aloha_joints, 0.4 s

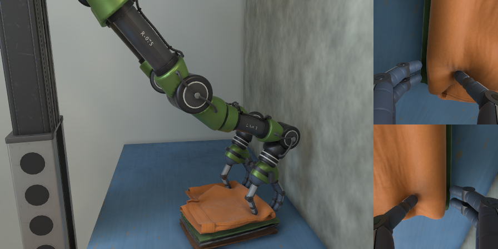R joints -9 31 39 0 -106 1, 549 -149 875, 5 1 -100, 99 14 5, 51, tips 0 -38 146, 12 30 147, -12 30 147. L joints -19 31 37 16 -101 25, 529 38 875, 6 1 -100, -99 -14 -6, 51, tips 0 38 145, 12 -30 147, -12 -30 147. Torso joints 823. Base. Camera 101 -1098 1408, 20 95 -24, 98 -22 -3
[-0.333, 0.549, 0.646, 0.282, -1.771, 0.445, 0.41, 0.000, 0.038, 0.145, 0.012, -0.030, 0.147, -0.012, -0.030, 0.147, -0.153, 0.534, 0.673, 0.007, -1.847, 0.016, 0.41, 0.000, -0.038, 0.146, 0.012, 0.030, 0.147, -0.012, 0.030, 0.147, 0.823, 0.000, 0.000, 0.000]

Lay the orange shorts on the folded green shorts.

[-0.333, 0.534, 0.684, 0.275, -1.771, 0.448, 0.50, 0.000, 0.044, 0.145, 0.012, -0.037, 0.147, -0.012, -0.037, 0.147, -0.155, 0.523, 0.701, 0.006, -1.841, 0.019, 0.51, 0.000, -0.044, 0.146, 0.012, 0.037, 0.147, -0.012, 0.037, 0.147, 0.822, 0.000, 0.000, 0.000]
